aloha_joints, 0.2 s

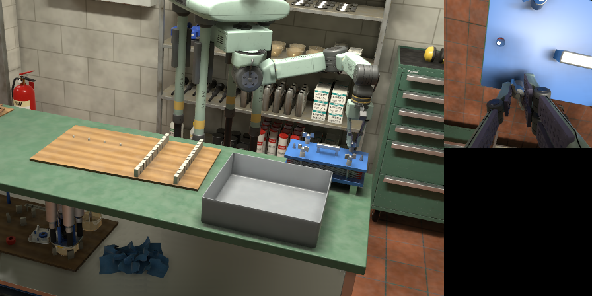R joints -73 103 81 100 76 96 3, 690 189 145, 0 1 -100, -52 -85 -1, 16. Torso joints 602. Base. Camera 1988 -1041 870, -80 43 -42, 45 89 7
[-1.282, 1.790, 1.421, 1.747, 1.335, 1.679, 0.056, 0.13, 0.602, 0.000, 0.000, 0.000]

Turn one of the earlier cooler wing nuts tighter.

[-1.282, 1.759, 1.394, 1.759, 1.359, 1.706, 0.503, 0.11, 0.602, 0.000, 0.000, 0.000]
